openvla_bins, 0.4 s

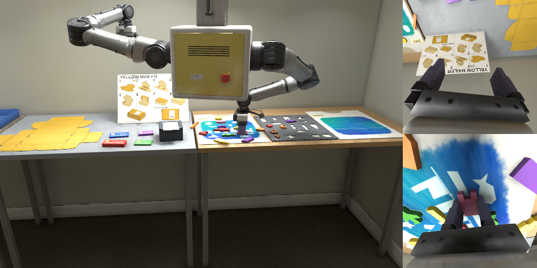R 216 -18 1668, 1 93 36, -13 36 -92, 31. L -397 -471 1677, 1 93 36, -98 -6 17, 94. Base. Camera 613, -1 -93 -36

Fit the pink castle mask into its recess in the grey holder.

133 108 125 128 135 131 69 128 128 128 128 128 128 255 128 128 128
